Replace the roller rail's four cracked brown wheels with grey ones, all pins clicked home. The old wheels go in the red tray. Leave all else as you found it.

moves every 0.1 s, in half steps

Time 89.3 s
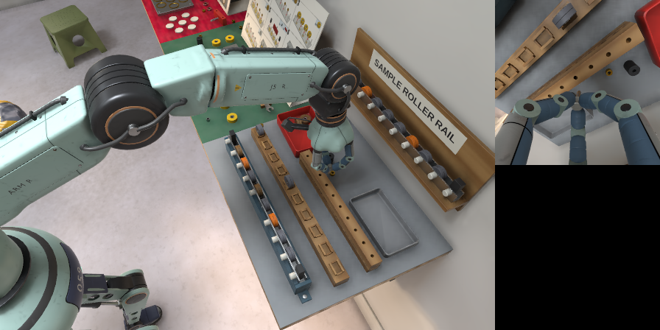C555 R539665363512599496575493566008t500489647i509505645m488508647e453584335

R485484505521526483500t500510495i490496495m513490492
R479484504522524482500i490495494
R475484502522524480500
R469484501522524478500
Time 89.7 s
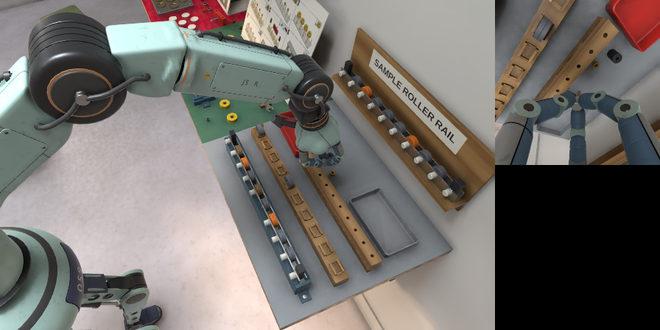C555 R535662364527596508583472548008t500489647i509505645m488507647e445566331

R464486498520522477500t500509496i492497496m511491493
R458486497520520477500t500507497i494498497m509492495
R456488494522520478500
R455490492524518478500m510492494
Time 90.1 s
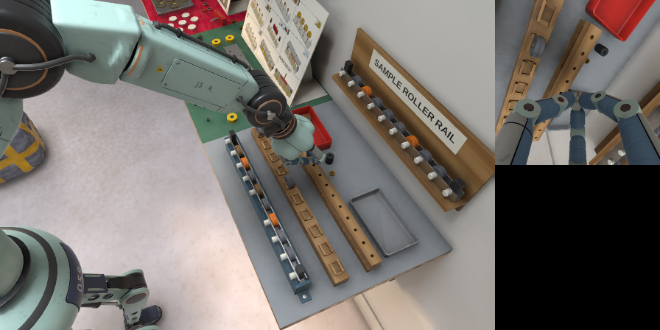C555 R526658364546587517583451528008t500488647i509505645m488507647e435552328

R453494490524516478500
R454494486524518478500
R452496483526516480500
R450498483528514481500
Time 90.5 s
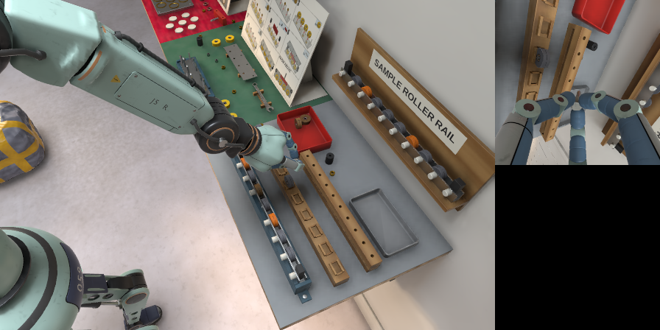C555 R516657360562574526576435507008t500488647i509505645m488507647e426543324

R450500483530514481500
R453502477530514481500
R454506475530512481500
R454508475532512481500t500509496i492496496m511491494
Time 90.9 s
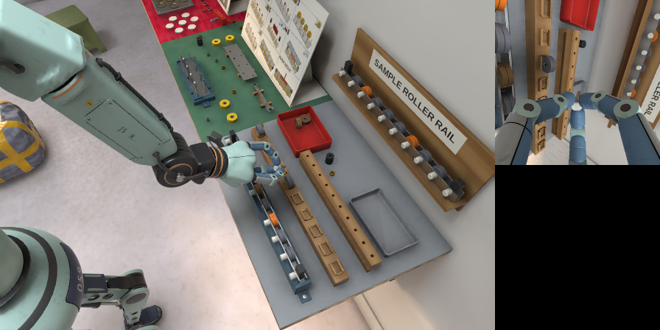C555 R506657355574558534565426483008t500488647i509505645m488507647e424541322

R456512474534512482500t500510495i491496495m512491492
R460516473531512483500t500511495i490495495m514490492
R462522473533512486500
R464526473533512486500i490495494m513490492
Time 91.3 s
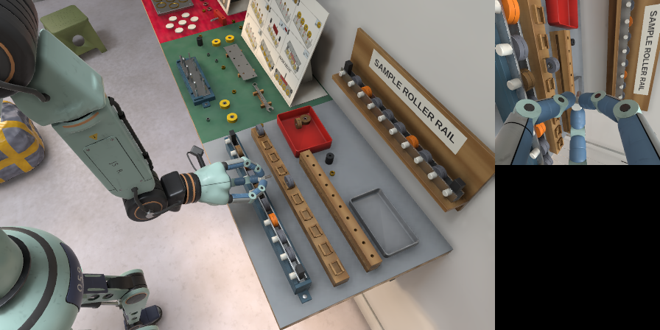C555 R497660349583539538554426459008t500489647i509505645m488507647e431547323

R466534472535512488500
R470540472535512488500
R472550475536514490500
R476558475536514494500
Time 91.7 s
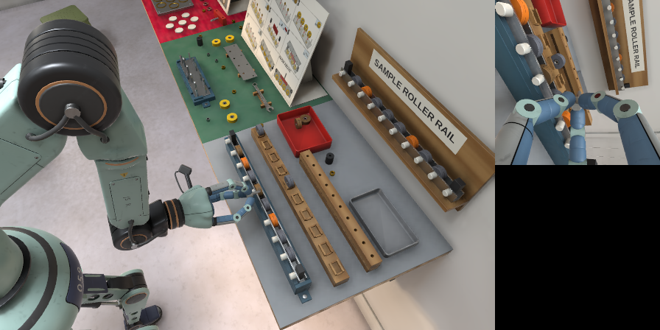C555 R490668344589523538544437436008t500489647i508505645m488507647e446565325

R478572476537512498500
R482578478535510500500t500509496i492496496m511491493
R494550489520506500500t500510495i491496495m513491492
R504518499t500507496i494497497m510492494
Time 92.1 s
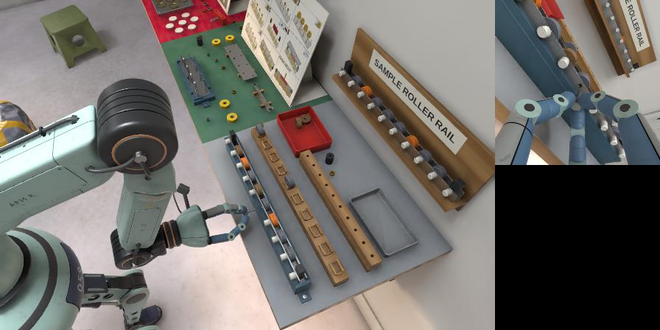C555 R487680340592516537539451422008t500488647i509505645m488507647e457588326

hold
hold
hold
R506502503
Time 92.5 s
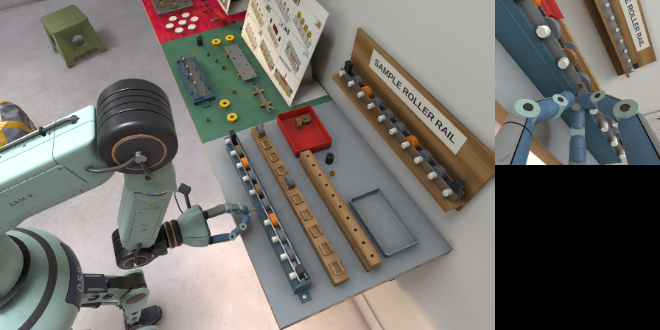C555 R488680340592516536539450423008t500488647i509505645m488507647e458588327

R511502506
R511500506
R511500504
R509500504
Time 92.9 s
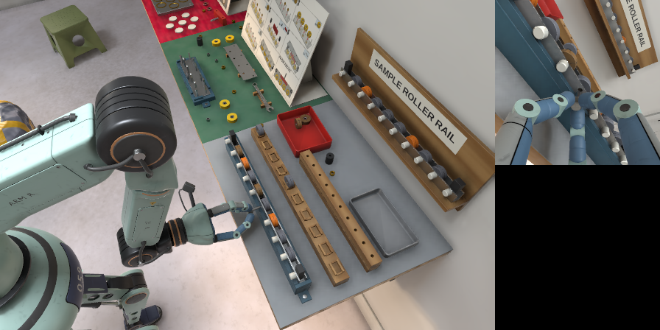C555 R490680341592516536539450423008t500488647i509505645m488507647e457587327

R508500503
R508500503
R509500504
hold
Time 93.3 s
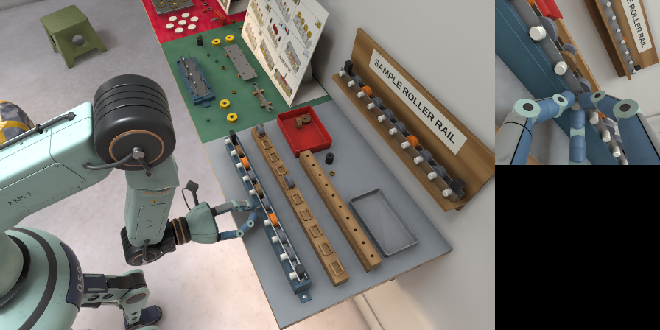C555 R492680342592516536539450423008t500488647i509505645m488507647e457587327

hold
R502500500
hold
hold
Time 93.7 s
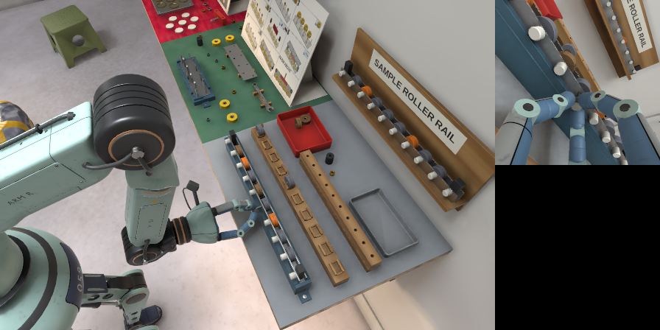C555 R492680342592516536539450423008t500488647i509505645m488507647e457586327

R508500503
R513500506t500506498i495498498m508495496
Rt500502499i498499499m503498498
R506500501t500499500i501501500m499501500
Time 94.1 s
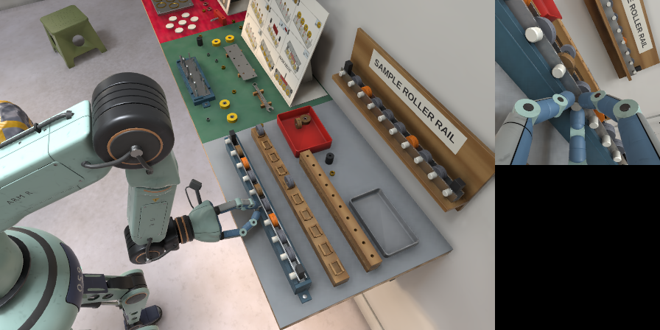C555 R494680343592516536539450423009t500487647i509505645m487507647e457586327

Rt500497500i503502500m497501500
R502500500t500496500i504502500m496502500
Ri503502500
Rt500497500
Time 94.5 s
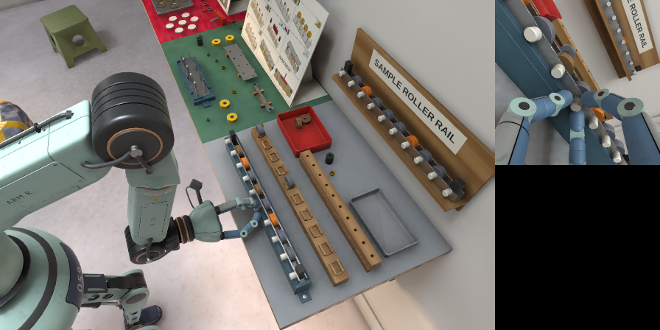C555 R494680343592516536539450423016t500484647i513507645m484509647e457586327

Rt500497500
R500500500
R492500497t500498500m498501500
R485500493t500504500i498499501m504498500
R481502493t500505498i498499499m506497497
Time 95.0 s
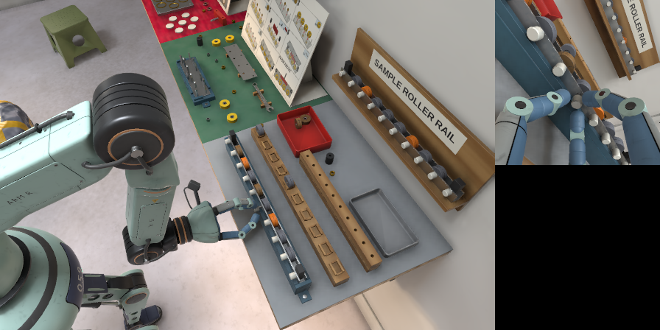C555 R492680342592516536539450423018t500482647i513507645m483509647e457586327

R483500493t500505500i498499501m505498500
R491500496t500505500i497499501m504498500
Rt500503501
R506502501t500505500i496498500m504498500
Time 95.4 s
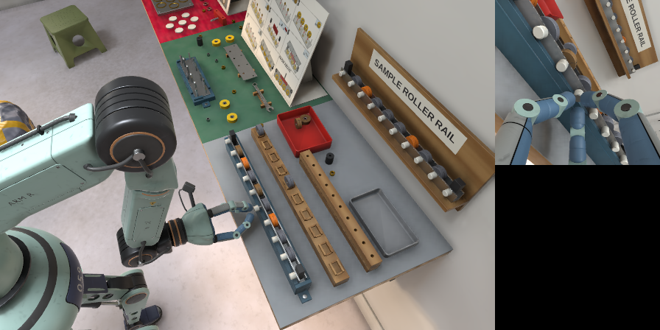C555 R490680341592516536539450423008t500489647i510506647m489506647e457587327

R513500504t500505500i496497500m504497500
R517500507t500505500i496497500m504497500
R517500507t500504500i496497500m504497500
R517500507t500502499i499499499
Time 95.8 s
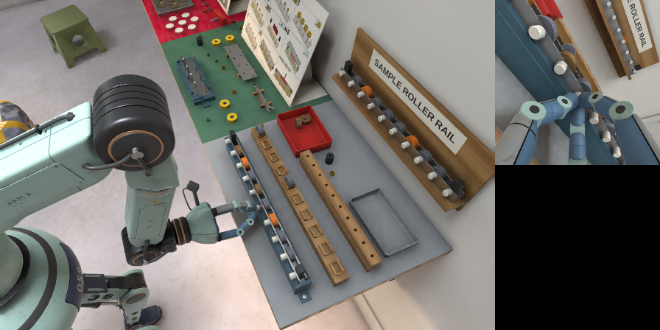C555 R493680342592516536539450423001t500493647i507504647m492505647e457586327

R519500507t500505497i495497496m506497496
R519500507t500506496i492495495m508496495
R515500507
Rt500506497
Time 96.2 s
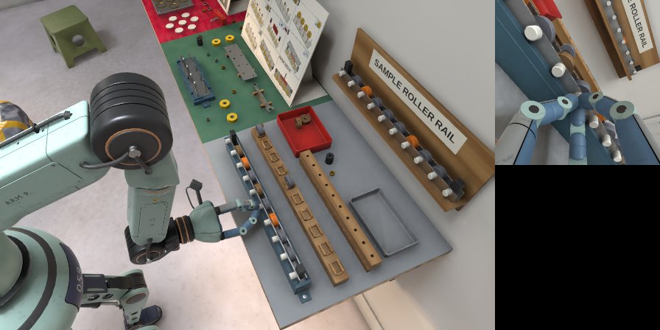C555 R494680343592516536539450423000t500494646i507505647m493505646e457586327

hold
hold
R500498500t500504498i493496496m506496496
R484494499t500498499i499499498m500499498
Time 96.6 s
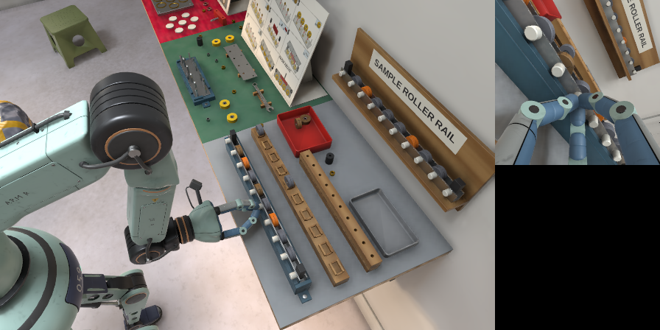C555 R494680343592516536539450423000t500494646i507504646m493504646e457585327

R472492517t500491500i507503500m494503500
R469494537t500489501i509505501m492505501
R474498544t500491501
R483500540
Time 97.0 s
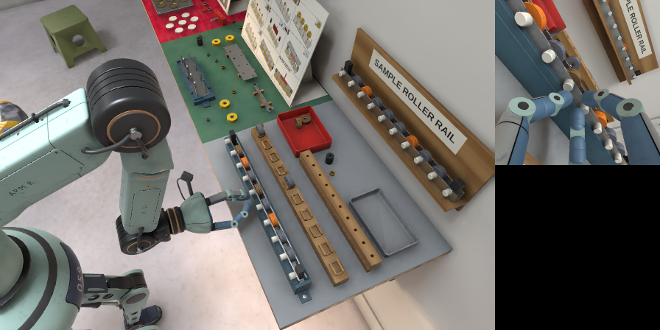C555 R488679349592516537539450423016t500483647i514508647m486508647e454585335

R492500523i502501500m498501500
R497500508
hold
hold
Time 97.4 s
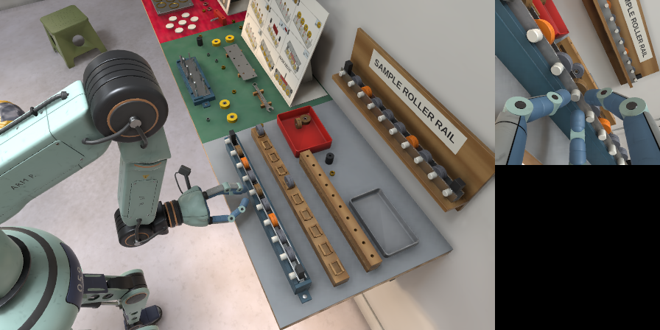C555 R487679352592516536539450423020t500482647i515509647m485509647e452585339

R515498507
R526496511
R528498511
R525500510t500501500i499499500m501499500
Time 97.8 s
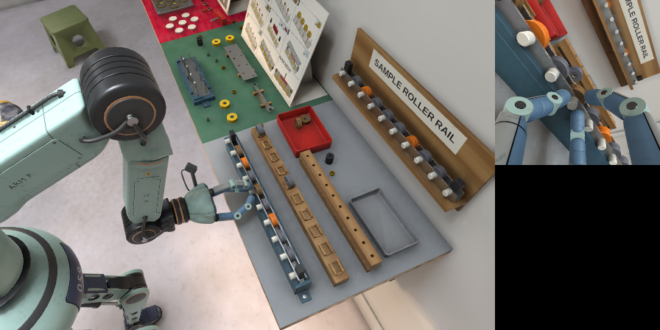C555 R491678354592515536539450423020t500482647i515509647m484509647e451584339

R515506507t500505498i494496497m506497497
R509512504t500510496i486492493m512492494
R509514504t500516492i479488486m520487487
R508512503t500516491i479488485m521485485
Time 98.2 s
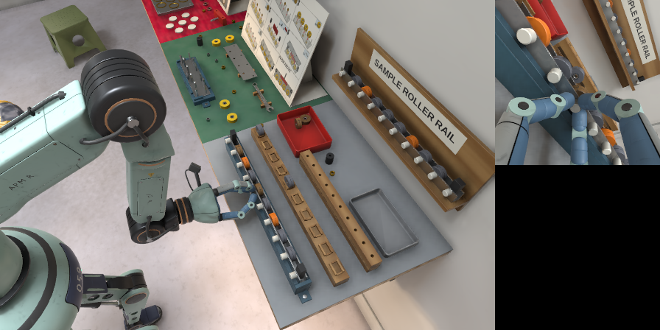C555 R493679354592515537539450422007t500488644i508504643m490509644e452585339

Ri482490487m521484485
Rm519484486
Ri483491488
hold
R506508501
R502508498
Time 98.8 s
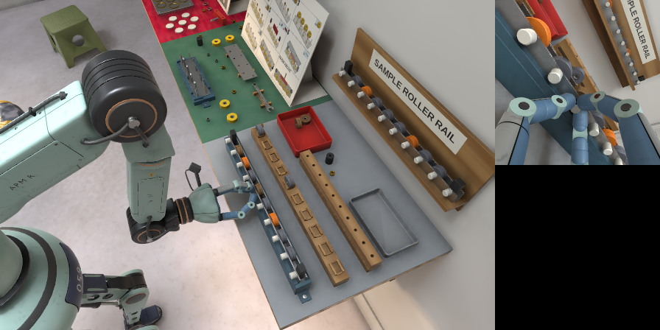C555 R493680354592515536539451422006t500489644i507504643m490510644e452585339

R498508498m519483486
R496508497
R492508497
R491508494
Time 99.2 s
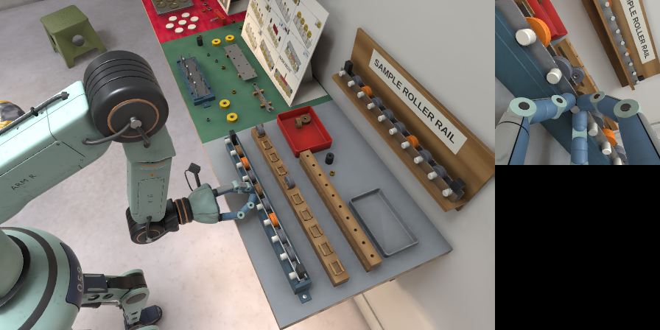C555 R492680354592515536539451422006t500489644i507504643m490509644e452585339

R489508494
R487508494i483492488m519482485
R483508493
R481506493m520482483
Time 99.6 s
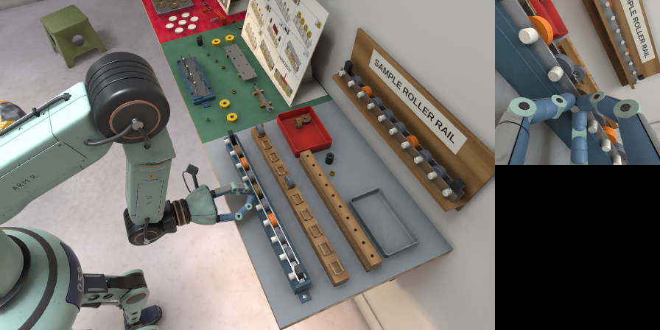C555 R491680353592515536539451422006t500489644i507504642m490509645e452586339

R483504493t500511494i487494491m516487488
Rt500504498i495498498m506495497
R496504497t500499499i501501500m499501500
Rt500498499i503502500m497502500
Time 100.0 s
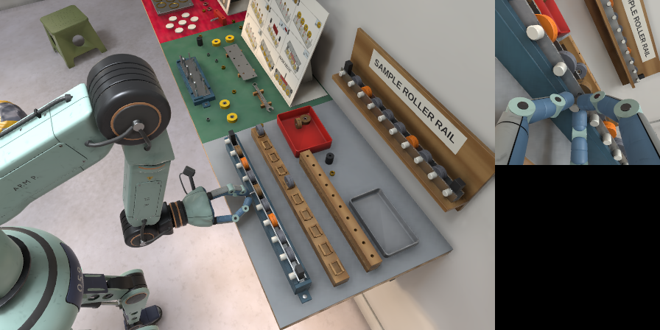C555 R489681353592515536539450423009t500486644i508504643m489510645e453587339

Rt500497500i503502500m496502500
hold
Rt500499500i501501500m499501500
hold
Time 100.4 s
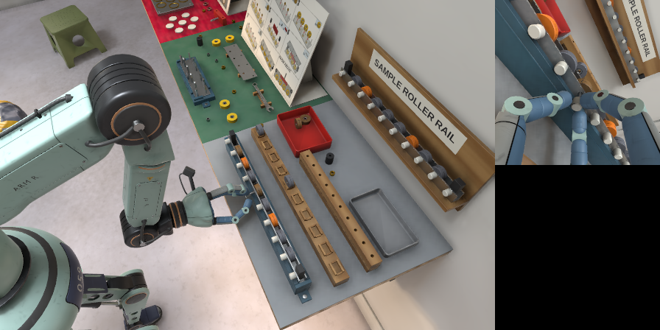C555 R489681352592516536539450423015t500484644i511506643m486511645e453587339

hold
Rt500500503i502501504m500497502
hold
Rt500501502i501500503m501497501
Rt500504500i497498500m504497500
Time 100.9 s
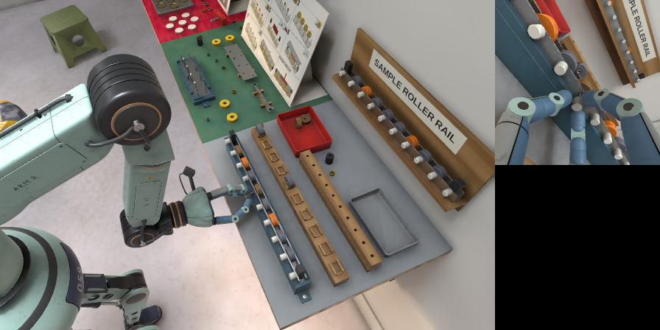C555 R489681352592516536539450423015t500484647i513507647m486509647e453587339

Rt500505500i495497500m504497500
Rt500505500m504497500
Rt500502499i497499498m503498498
Rt500506496i491495494m509494494
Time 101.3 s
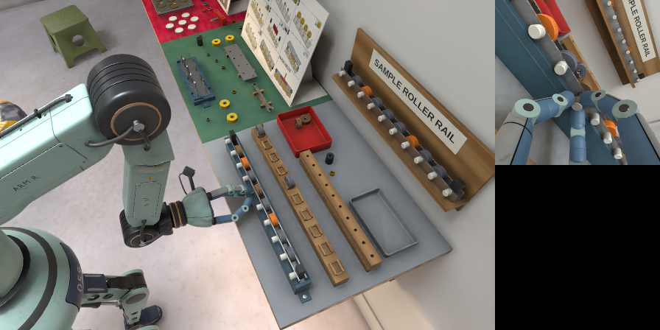C555 R489681352592516536539450423010t500487647i511506647m488508647e453587339

Rt500511493i486492490m515491490
Rt500513493i484491490m516490490
hold
hold
R496502499
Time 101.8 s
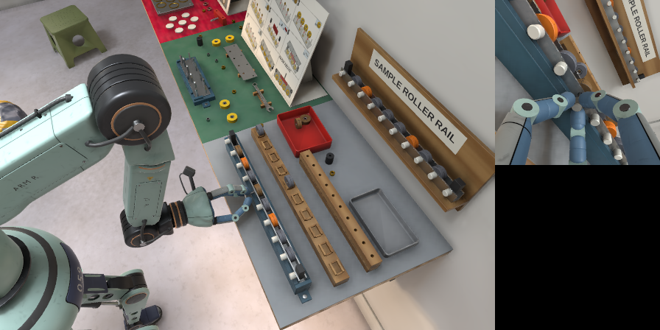C555 R489681353592515536539450423008t500488646i510505646m489507646e453587339

R492502497t500511494
R487500496
R485500493
R483500493
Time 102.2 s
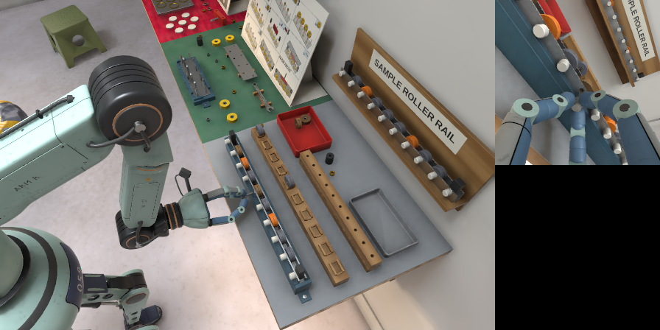C555 R486681351592516536539450423008t500488646i509505646m489507646e453588339

R481500493
R485500495
hold
hold
hold
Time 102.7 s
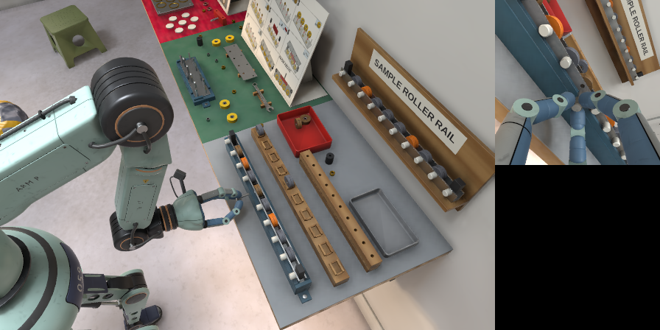C555 R484681351592516537539450423008t500488646i509505646m489507646e453589340

R496486499487498504500
R494470501472494507500
R497462504464490510500
R503464507464488510500
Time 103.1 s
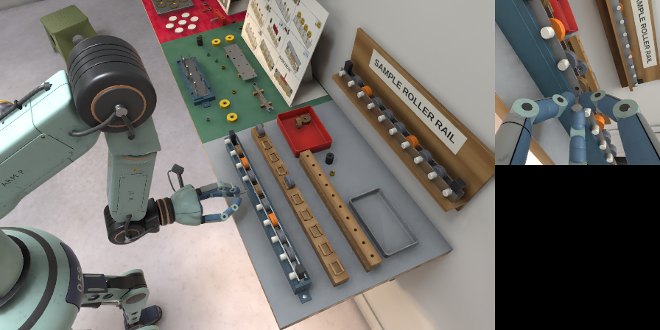C555 R483676351589526537545440434008t500488646i509505646m489507646e448576337

R511466508466486510500
R519472509466484510500
R526476513465484512500
R532478516467484512500
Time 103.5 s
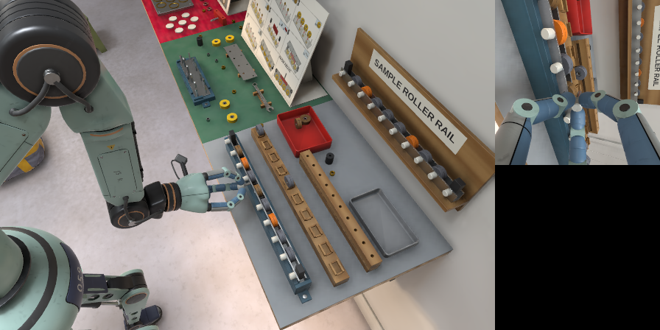C555 R487670353583542537556429456008t500488646i509505646m489507646e438557331

R538482517469484515500
R540486515469484515500
R544488516469484515500
R545490518467484516500
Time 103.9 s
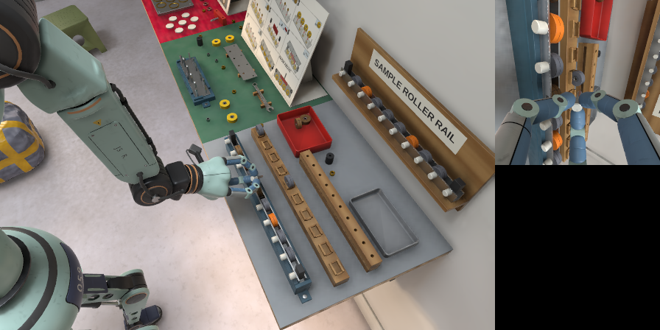C555 R495668357573558535567428481008t500488646i509505646m489507646e429547326

R547494519468484519500
R550496517470484519500
R552496515470484519500
R552498517470482519500
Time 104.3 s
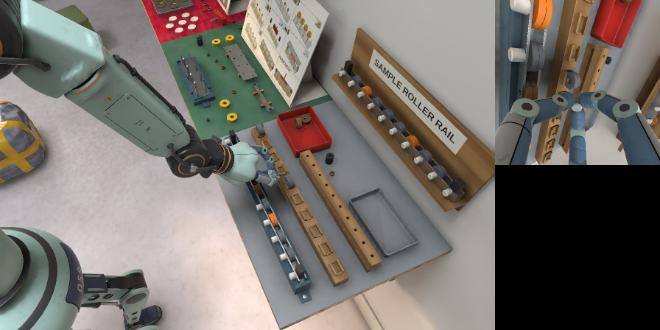C555 R506667361560575528577436506008t500488646i509505646m489507646e428545326

R550500517470482519500
R550500515472484519500
R550502515474482522500
R550502515474482522500
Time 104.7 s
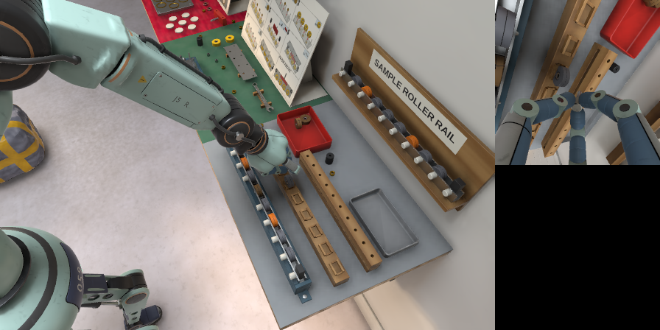C555 R516668364545588519583452529008t500488646i509505646m489507646e433550328

R550504515474482522500
R549506513476482522500
R545506512478480522500
R543506512478480522500
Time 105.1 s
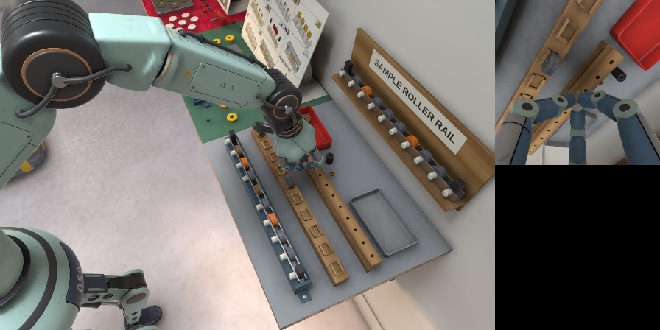C555 R526669367527596507583473548008t500488646i509505646m489507646e442562333

R539506511478478520500
R533506510478478520500
R527506509478476518500
R525508507479474515500
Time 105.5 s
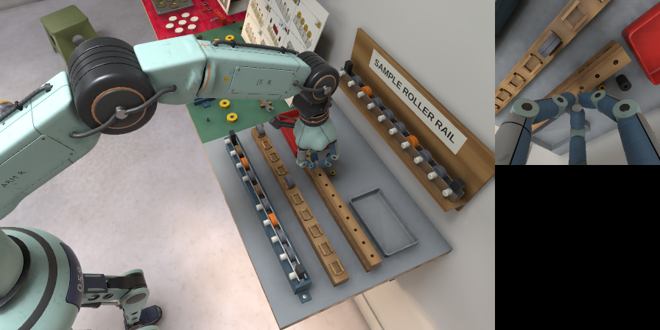C555 R533670369511599494576495565008t500488646i509505646m489507646e451581338

R519508506480472511500
R513510504480474509500
R508510503487484504500
R502510500496494501500
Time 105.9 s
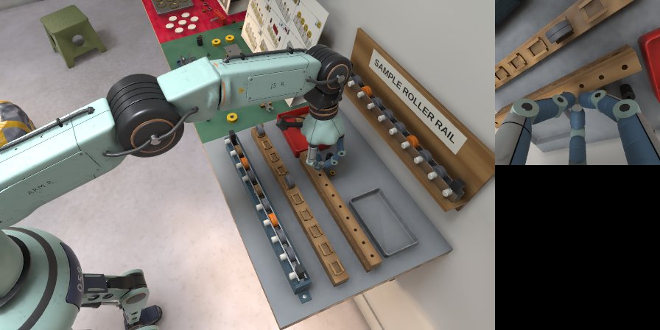C555 R536673370506598483563509577008t500488646i509505646m489507646e455599342

R500504500
hold
hold
R502506500
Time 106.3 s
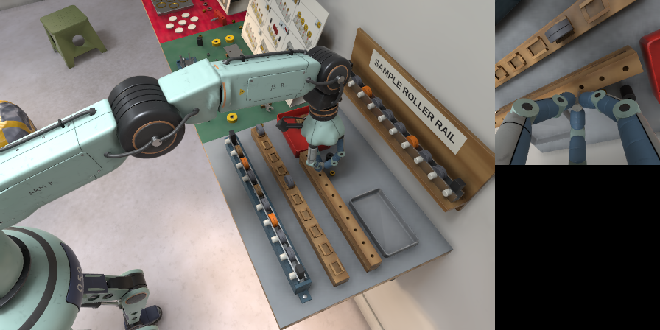C555 R536673370507598483563509577008t500488646i509505646m489507646e455600342

R502512500
R500514500
R500510500
R500508500i486493491m516491490
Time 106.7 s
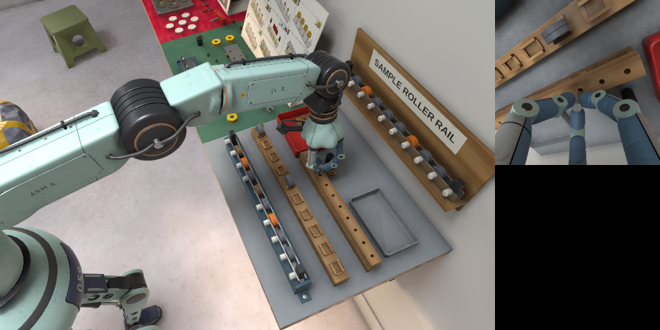C555 R536676370507598483563509577008t500488646i509505646m489507646e455601342

R500510500
R500510500
R500510500
R500508500
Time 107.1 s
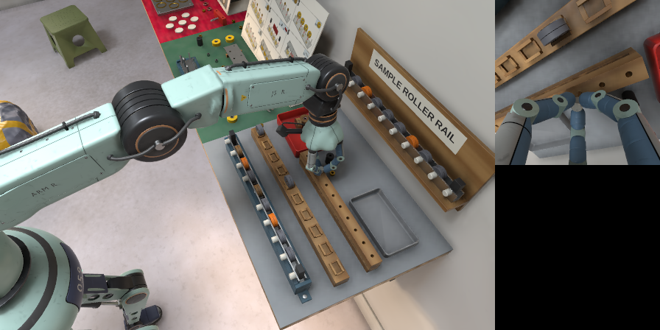C555 R536678370507598483563509577008t500489646i509505646m489507646e455602343

hold
hold
hold
R500506500
R500512500
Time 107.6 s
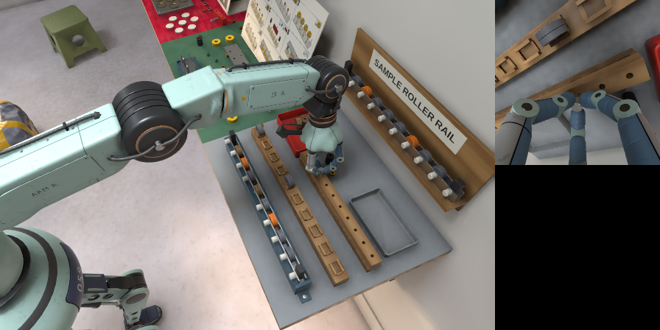C555 R536679370507598483563509577008t500489646i509505646m489507646e455603343

R500512500
R500510500t500509496i489494494m512493493
Rt500503499i496498498m504498498
Rt500499500i501501500m499500500
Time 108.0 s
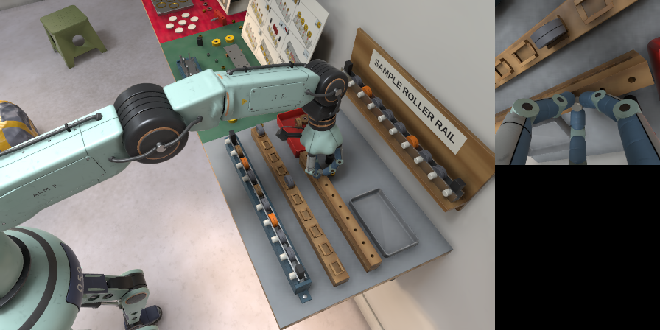C555 R536681370507598483563509577009t500488646i510506646m488508646e455604343

Rt500497500i503502500m497502500
Rt500495500i504502500m496502500
Rt500493500i507504500m495503500
Rt500495500i505503500m497501500
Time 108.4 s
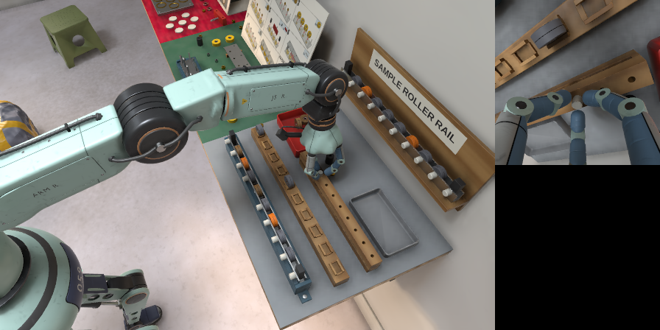C555 R536681370507598483563509577020t500482646i515508646m484510646e455604343

hold
R500498500i502502501
R500484500i502501501
R498466500500502500500
